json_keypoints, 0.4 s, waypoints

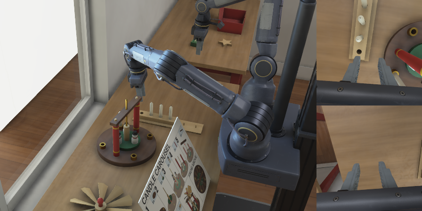R 362 -359 1011, 0 0 -100, 1 100 0, 36. L 543 -48 902, -15 -2 -99, -7 100 0, 34. Base. Camera 98 1337 1873, 21 -79 -57, -96 -29 4
{"right": {"points": [362.0, -359.1, 1131.2, 361.9, -386.7, 1011.1, 362.4, -330.6, 1011.4]}, "left": {"points": [561.1, -46.1, 1020.7, 541.1, -20.9, 902.0, 545.0, -75.0, 902.2]}, "base": [0.0, 0.0, 0.000]}

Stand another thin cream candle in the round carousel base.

{"right": {"points": [362.0, -359.0, 1131.2, 361.9, -386.6, 1011.1, 362.4, -330.6, 1011.3]}, "left": {"points": [529.4, -78.3, 1012.6, 505.4, -51.5, 895.0, 505.4, -105.7, 895.1]}, "base": [0.0, -0.1, 0.000]}
